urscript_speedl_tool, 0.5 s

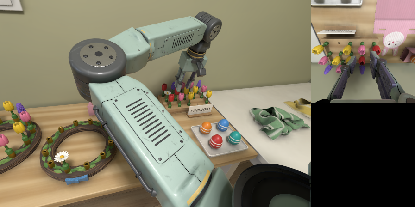R 142 314 591, -8 97 25, -96 0 -28, 35. Camera 455, 4 58 81, 100 -8 0

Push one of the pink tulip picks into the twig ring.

speedl(in_tool([0.002, -0.005, 0.017, 0.00, 0.00, 0.00]), a=5)
rq_move(180)
